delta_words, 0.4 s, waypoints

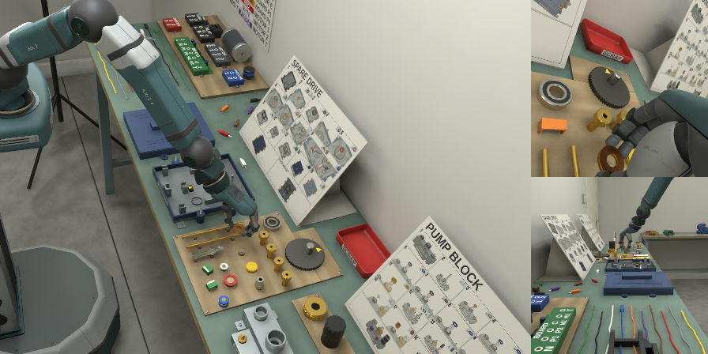R 65 1047 965, 2 100 -1, 93 -2 -37, 24, tips 16 27 124, 24 66 125, 6 66 125. Base. Camera 1109, 8 67 74, 99 -12 0

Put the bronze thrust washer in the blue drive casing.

R left 58 up 6 away 146 ccw 12 close 14t501511497i499494499m500495498
